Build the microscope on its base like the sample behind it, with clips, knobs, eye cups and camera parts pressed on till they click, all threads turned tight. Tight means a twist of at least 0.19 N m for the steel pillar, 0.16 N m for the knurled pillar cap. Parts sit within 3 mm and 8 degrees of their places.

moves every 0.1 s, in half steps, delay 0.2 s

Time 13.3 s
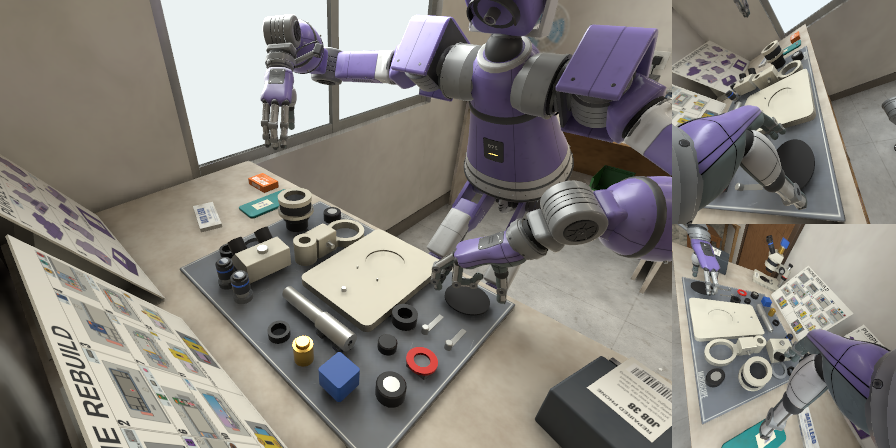C533 R470571452500600500489500401096t515488623i521606624m504606625r487607622e493552540 L558617370500600500592500460093t515507624i524399626m506399625r490460566e653567355

L500504500
hold
Lt500496500i500502500m500503500
Lt500494500i500504500m500505500
Lt500494500m500505500
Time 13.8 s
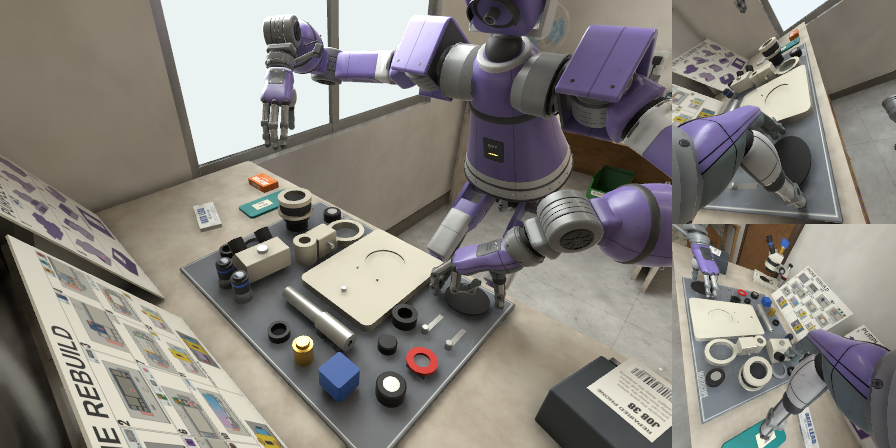C533 R470571452500600500489500401096t515488623i521606624m504606625r487607622e493552540 L558619370500600500592500460092t515506624i524400626m506400625r490460566e653568356

Lt500495500i500503499m500505500
Lt500494500i500503500m500505500
Lt500494500i500504500m500505500
Lt500494500i500505500m500505500
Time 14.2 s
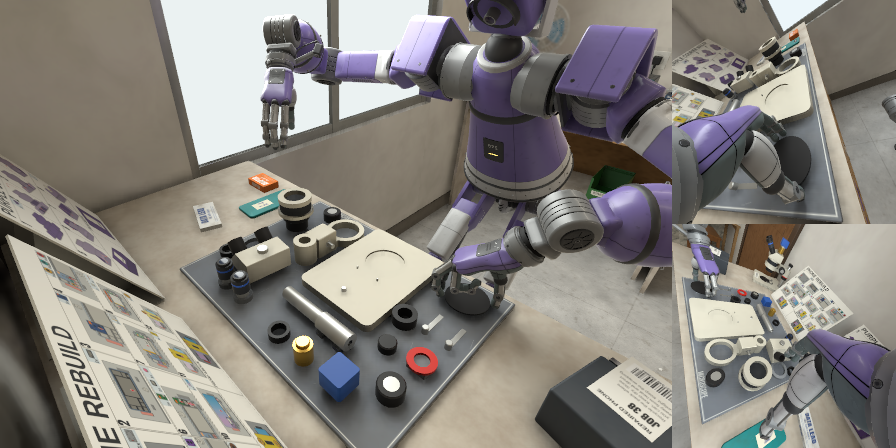C533 R470571452500600500489500401096t515488623i521606624m504606625r487607622e493552540 L558619370500600500592500460077t515498624i524405625m506407625r490460566e653568356

Lt499500500m501500500
Li500500499
Lt500494500i500501500m500502500
Lt501488501i500502501m500505500r500500497
Lt501485500i499505501m500507500
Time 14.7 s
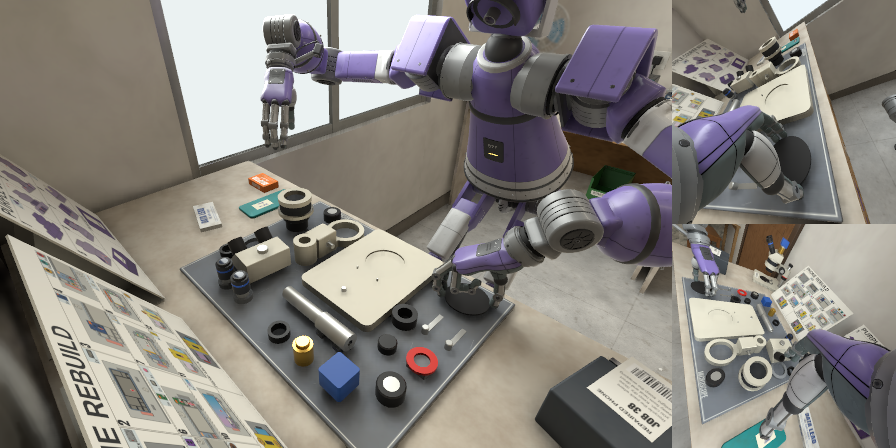C533 R470571452500600500489500401096t515488623i521606624m504606625r487607622e493552540 L558619370500600500592500460075t515498624i524408625m507407625r490460566e653568356

Lt501487500i499506501m500507500r500500497
Lr500500497
hold
Li500506500r500500497
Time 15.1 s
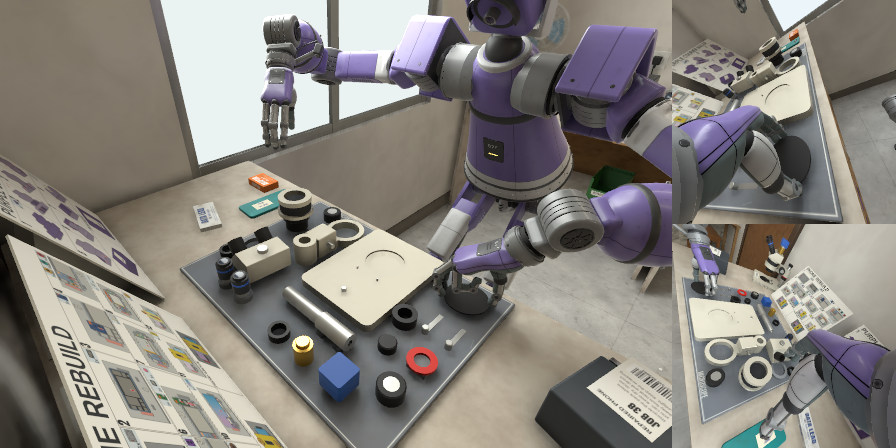C533 R470571452500600500489500401096t515488623i521606624m504606625r487607622e493552540 L558619370500600500592500460072t515495624i524408626m506408625r490460562e653568355

hold
L500498500r500499497
L500484500
L495470502t501493500i499503500m500505499r500499498
L471464519t500493500i500505500m500506500r500498499
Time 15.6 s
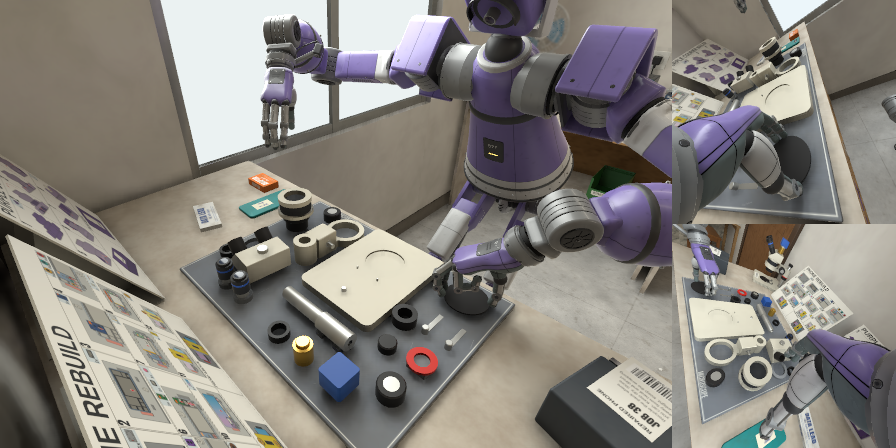C533 R470571452500600500489500401096t515488623i521606624m504606625r487607622e493552540 L558618370500600500592500460067t515492624i524410625m506410625r490459558e653567355

L446466539t500493500i500506500m500506500e440518483
L431480550t499500500i500501500m500502501r500502509
L450492534t499498500i500504500m500505500
R500500500 L482498512t499498500i500505500m500505500
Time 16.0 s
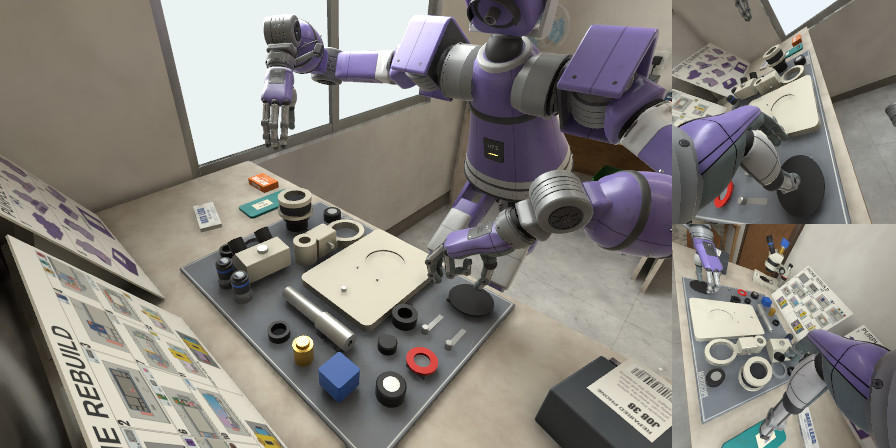C533 R470571452500600500489500401096t515488623i521606624m504606625r487607622e493553539 L550611376500600500592500460050t516482624i524417626m506417625r490457557e641571352

Li500505500m500505500
Lt500497500i500505500m500505500
Lt500497500i500505500m500505500
Lt500497500i500505500m500505500
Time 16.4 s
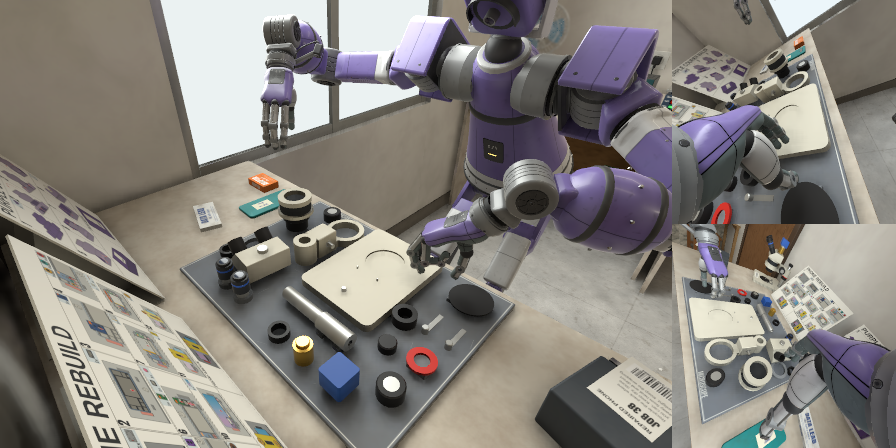C533 R470571452500600500489500401096t515488623i521606624m504606625r487607622e493553539 L546611379500600500592500460044t515481624i524421626m506422625r490460566e639572352

L500500500t500496500i500506500m500505500
Lt500496500i500506500m500505500
Lt500496500i500506500m500505500
Lt500496500i500506500m500505500
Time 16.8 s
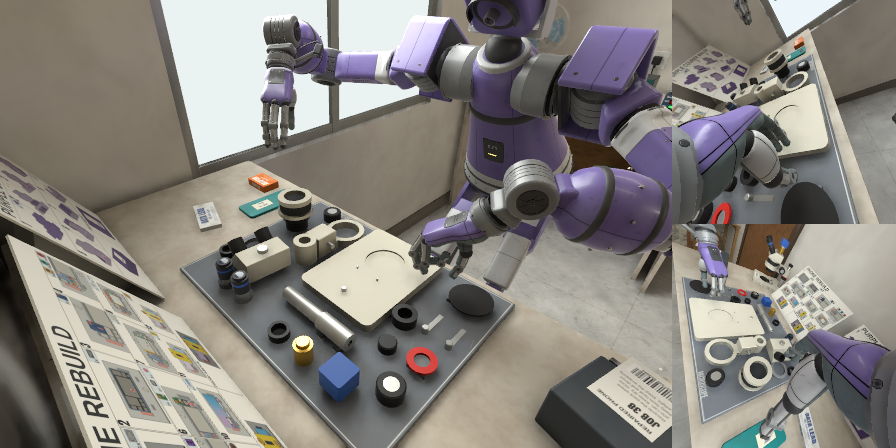C533 R470571452500600500489500401096t515488623i521606624m504606625r487607622e493553540 L546611379500600500592500460033t515477625i524428626m506429625r490460566e639572352

Lt500496500i500506500m500505500
Lt500495500i500506500m500505500
Lt500495500i500506500m500505500
Lt500495500i500506500m500505500
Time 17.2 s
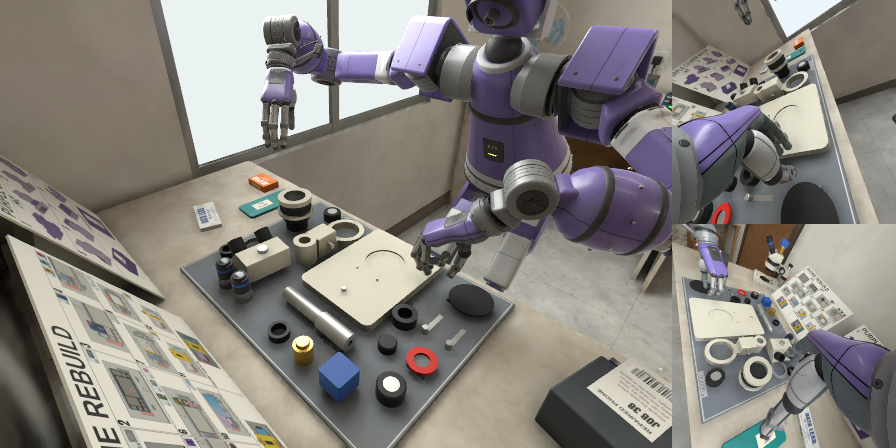C533 R470571452500600500489500401096t515488623i521606624m504606625r487607622e493553540 L546611379500600500592500460021t515472625i524436626m506435625r490460566e639572352

Lt500495500i500506500m500505500
Lt500495500i500507500m500505500
Lt500495500i500507500m500505500
Lt500495500m500505500
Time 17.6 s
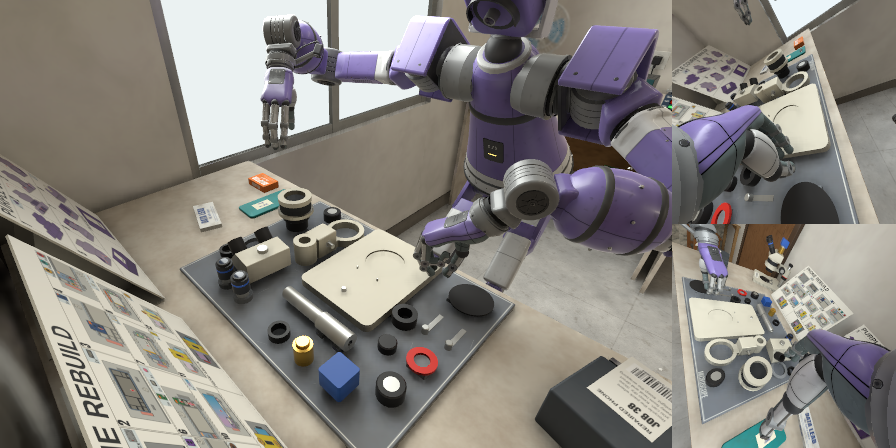C533 R470571452500600500489500401096t515488623i521606624m504606625r487607622e493553540 L546611379500600500592500460008t515466625i524443626m506442626r490460566e639572352

L506498496500502500500t500504500i500493499m500495500
L520492487500506500500t500511500i500484501m500488500
L536488473500510500500t500516500i500480500m500483500
L553484463500518500500t500518500i500481500m500483500
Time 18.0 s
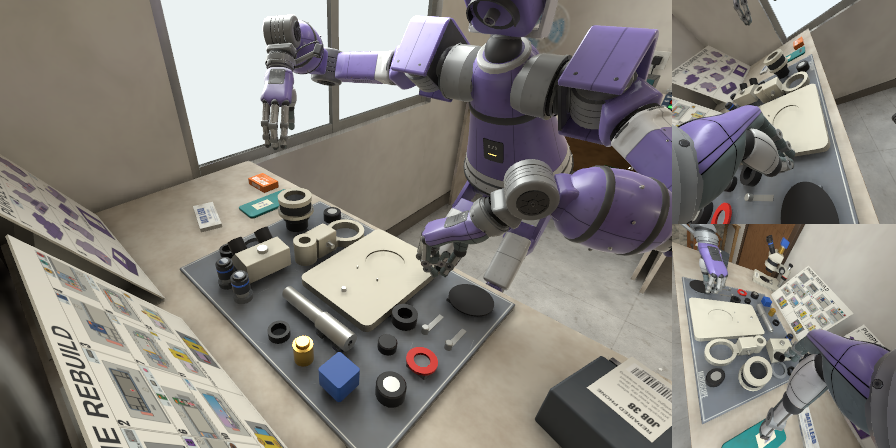C533 R470571452500600500489500401096t515488623i521606624m504606625r487607622e493553540 L547610378500600500591500459005t515464625i524445626m506443625r490460566e641571352

L557488460500520500500t500518500i500483499m500483500
L541500471t500518500i500483499m500483500
L524508484t500518499i500483499m500482499
Lt500518500i500483500m500482500
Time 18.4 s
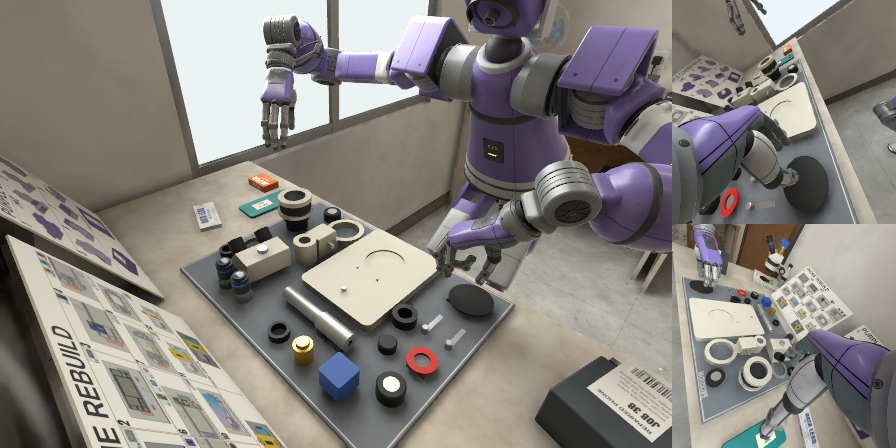C533 R470571452500600500489500401096t515488623i521606624m504606625r487607622e493553540 L557608371500600500586500448050t515486625i524420626m506420626r490460566e651565354

L501502498t500513500i500487500m500487500
hold
hold
L500514500
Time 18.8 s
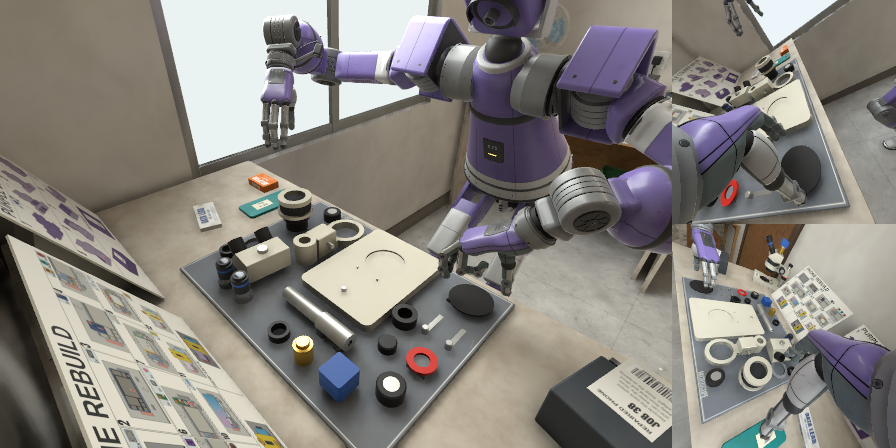C533 R470571452500600500489500401096t515488623i521606624m504606625r487607622e493553540 L559609369500600500586500448092t515507625i524400626m506400626r490460566e652565354

L500526500
L500536500
L500538500
L502534501
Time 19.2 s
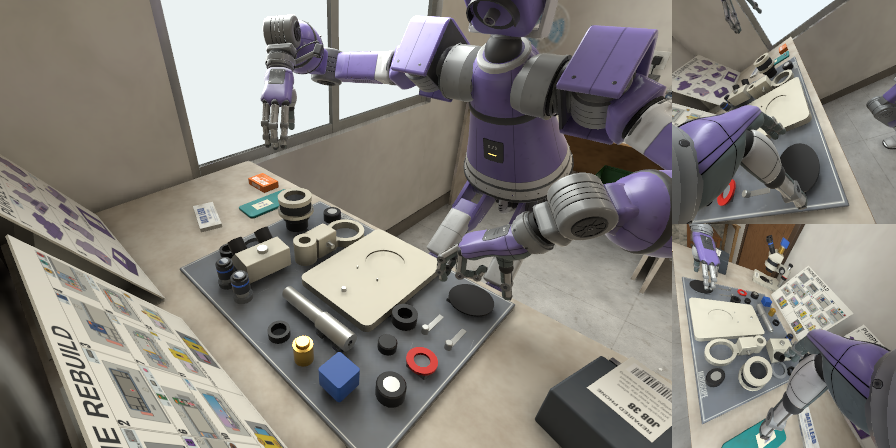C533 R470571452500600500489500401096t515488623i521606624m504606625r487607622e493553540 L559613369500600500586500448093t515507625i524399626m506399625r490460566e652566355

L500526500
L500514500
hold
L500500500
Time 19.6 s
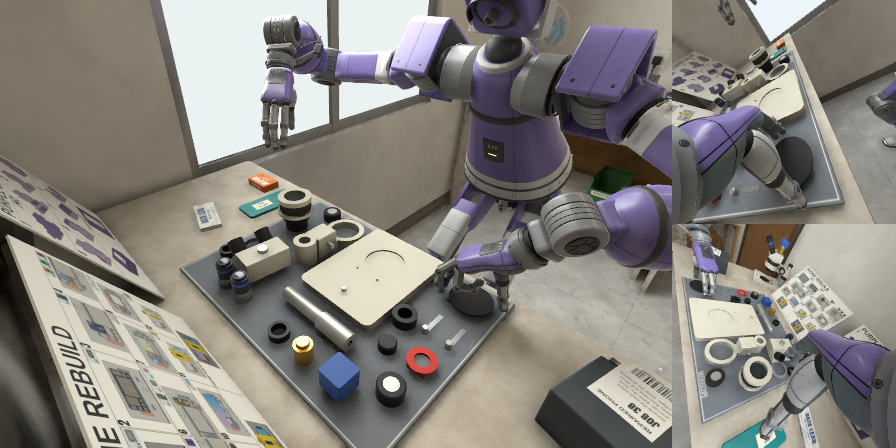C533 R470571452500600500489500401096t515488623i521606624m504606625r487607622e493553540 L559619369500600500586500448093t515507625i524399626m506399625r490460566e652568355

Lt500496500i500505500m500504500
hold
Lt500497500i500504500m500505500
Lt500497500i500504500m500505500
Lt500496500i500504500m500505500
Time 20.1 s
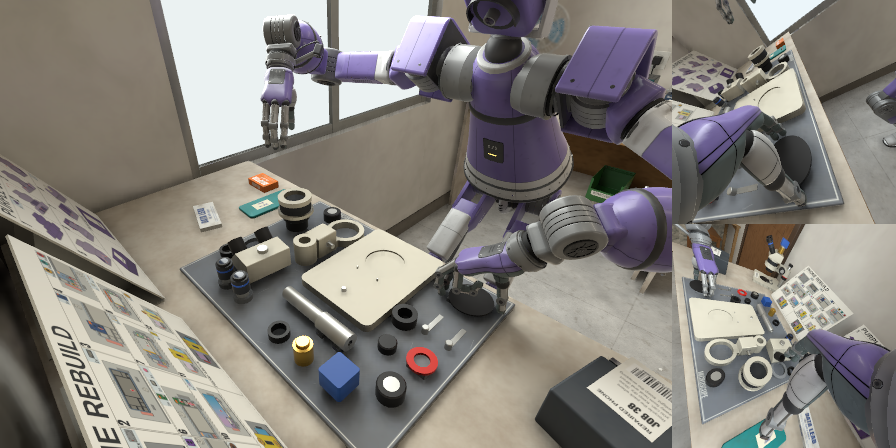C533 R470571452500600500489500401096t515488623i521606624m504606625r487607622e493553540 L559619369500600500586500448085t515503625i524404626m506403625r490460566e652568355

Li500504500m500505500
Lt500497500i500504500m500505500
Lt500501500i500504500m500500499
Li500504500m500499500
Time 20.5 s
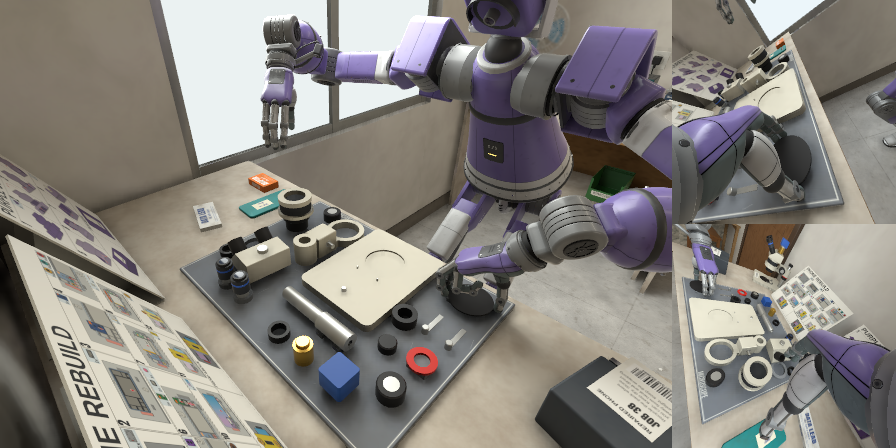C533 R470571452500600500489500401096t515488623i521606624m504606625r487607622e493553540 L559619369500600500586500448077t515500625i524408626m506408625r490460566e652568355

Lt500497500i500499500m500502500
Lt500490501i500501500m500505500r500499498
Lt500486501i499503501m500507500r500500497
Lt500489501i499505501r500500497
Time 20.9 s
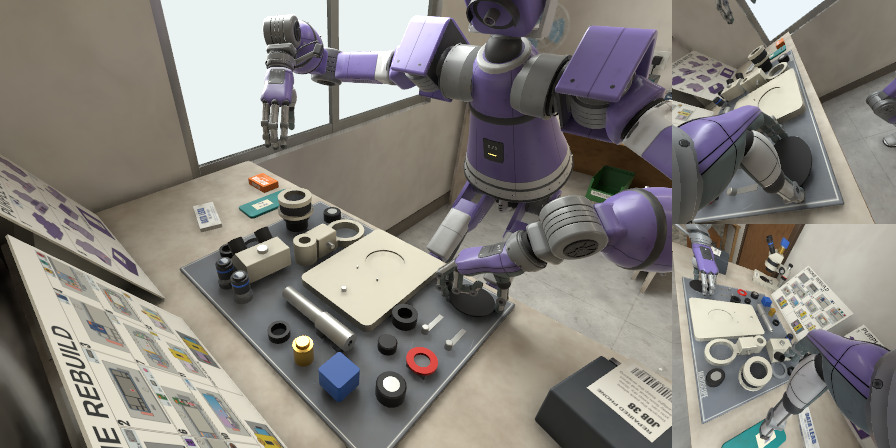C533 R470571452500600500489500401096t515488623i521606624m504606625r487607622e493553540 L559619369500600500586500448076t515500625i524409626m506409625r490460566e652568355

Li499506500r500500497
Lr500500497
Lt500489500i500505500r500500497
Lr500499497
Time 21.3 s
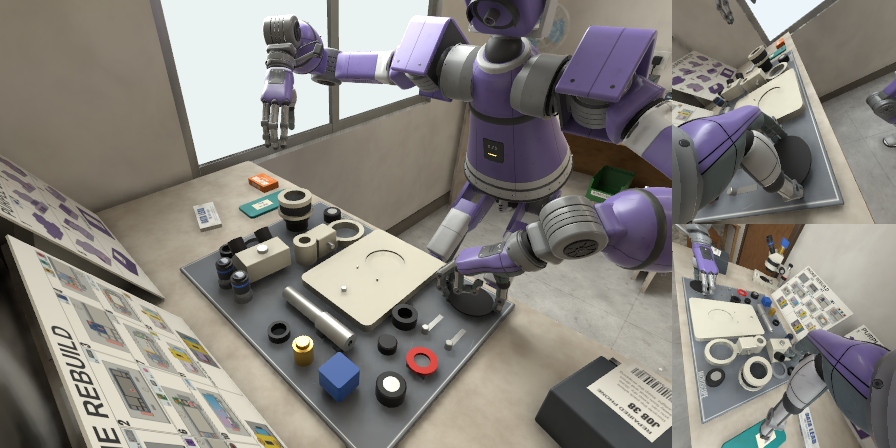C533 R470571452500600500489500401096t515488623i521606624m504606625r487607622e493553540 L559619369500600500586500448074t515499625i523410626m506410625r490460562e652568355

L500490500
L500474500r500499497
L485464511
L455464532
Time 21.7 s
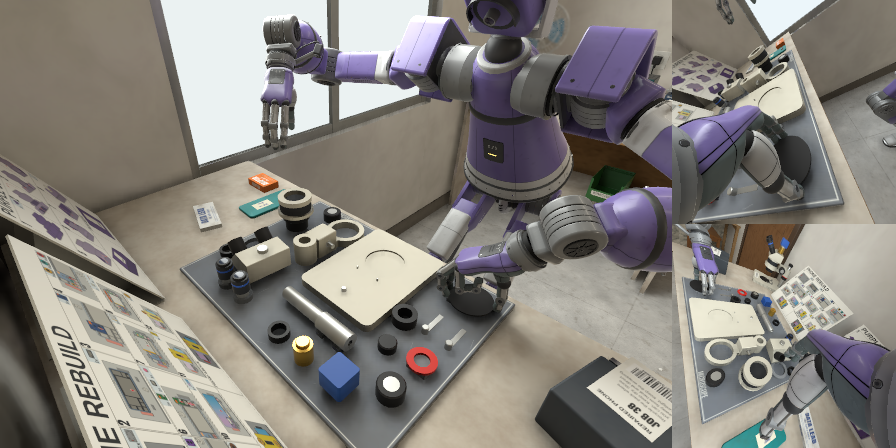C533 R470571452500600500489500401096t515488623i521606624m504606625r487607622e493553540 L559618369500600500586500448074t515499625i524410626m506410626r490459558e652567355

L430474547r500499499e425526483
L418486556
L414494560
L410498563
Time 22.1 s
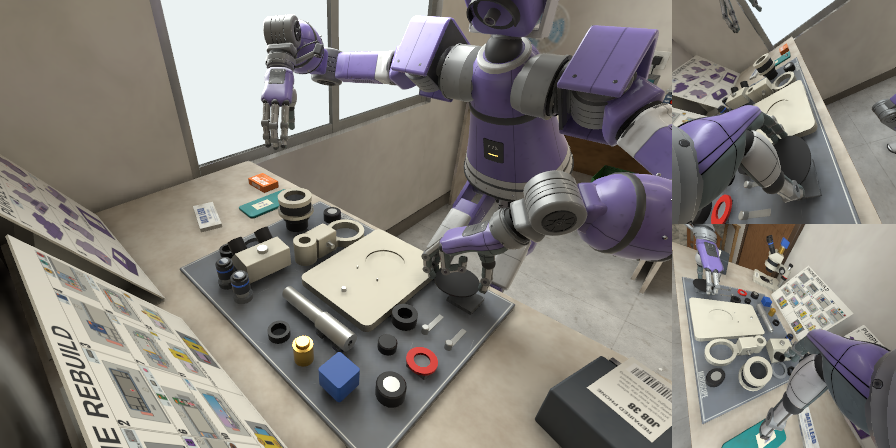C533 R470572452500600500489500401096t515488623i521606624m504606625r487607622e493553539 L548611377500600500586500448074t515499625i524410626m506410626r490458556e637572352

L414500560
L426502552
L443506542
L466514525
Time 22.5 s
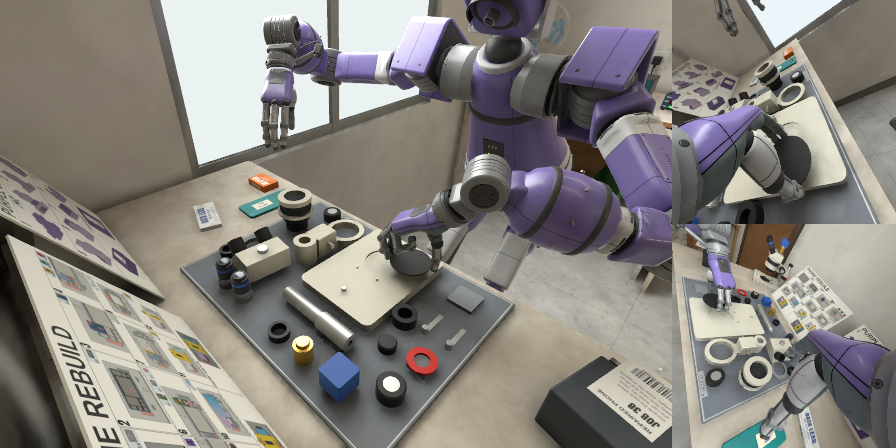C533 R470571452500600500489500401096t515488623i521606624m504606625r487607622e493553539 L529611390501600500586499448074t515499625i524410626m506410626r490458556e615579354

L483516510
L494510504
hold
hold
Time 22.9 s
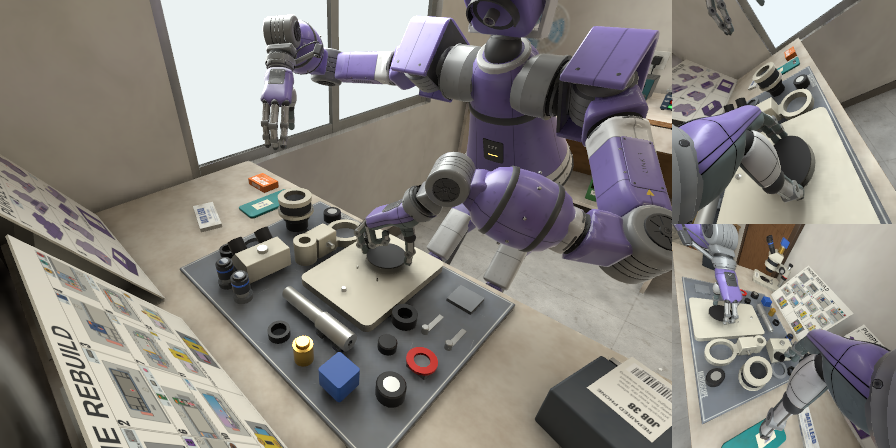C533 R470571452500600500489500401096t515488623i521606624m504606625r487607622e493553539 L523614395500600500586499448074t515499625i524410626m506410626r490458556e610581356

hold
L501506498499500502500
L503512499
L503510499499500502500
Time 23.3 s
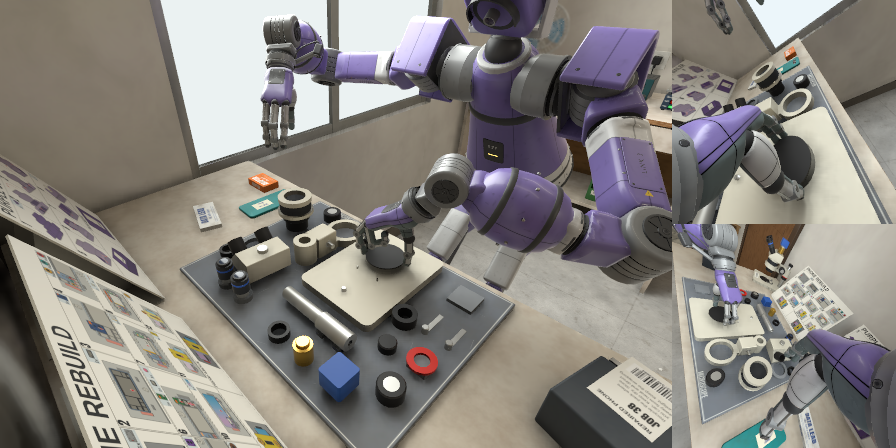C533 R470571452500600500489500401096t515488623i521606624m504606625r487607622e493553539 L523614395500600500586500448074t515499625i524410626m506410626r490458556e610581356

Lt501489501i499505500m500506499r500499500
hold
hold
Lt500494500i500502500m500503500
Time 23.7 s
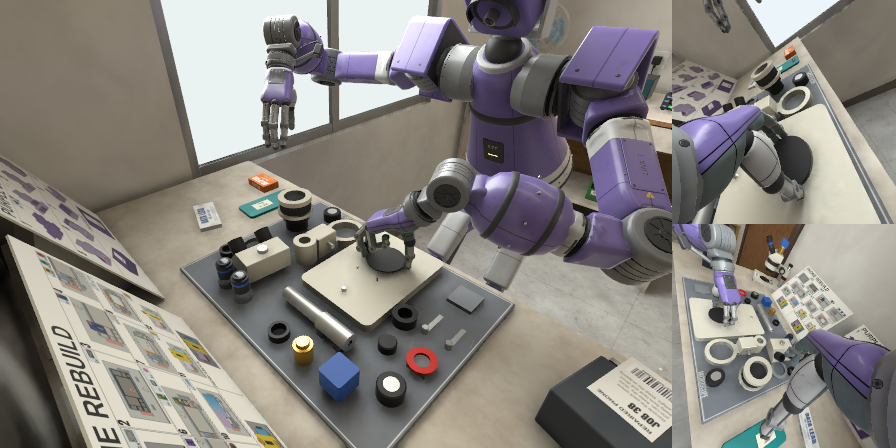C533 R470571452500600500489500401096t515488623i521606624m504606625r487607622e493553539 L523615395499600499586501448074t516499625i524410626m506410625r490457556e611582356

Lt499500500i501500500m500500501r500501500
Lt500501500i500499500m500499500
Lt500501500i500498500m500498500
Lt500501500i500497500m500497500
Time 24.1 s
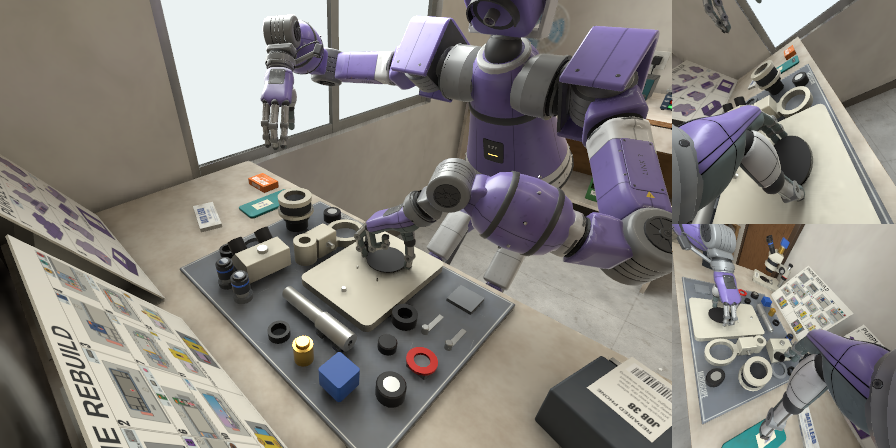C533 R470571452500600500489500401096t515488623i521606624m504606625r487607622e493553539 L523615395499600499586501448076t515501624i524409625m506409626r490457556e611582356

Lt500502500i500497500m500497500
Li500496500m500495500r500501504
Lt500502500i500496500r500501505
Lr500501505
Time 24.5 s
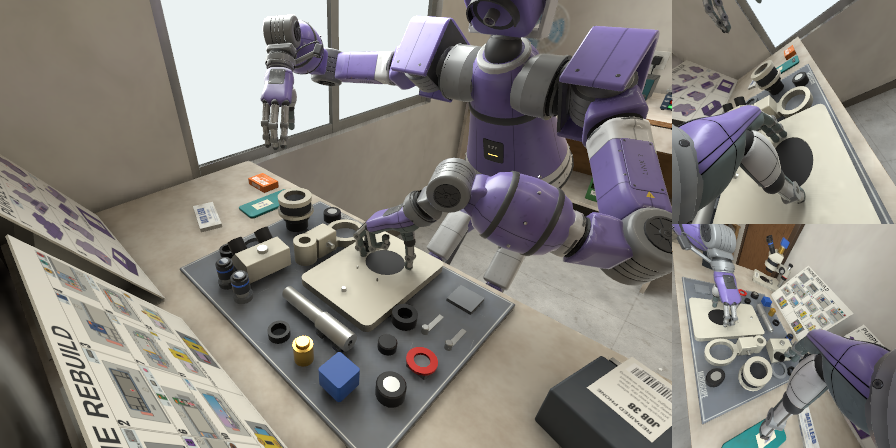C533 R470571452500600500489500401096t515488623i521606624m504606625r487607622e493553539 L523615395499600499586501448082t515503624i524406625m506405626r490458557e611582356

Lr500501505
Lr500501505
hold
hold
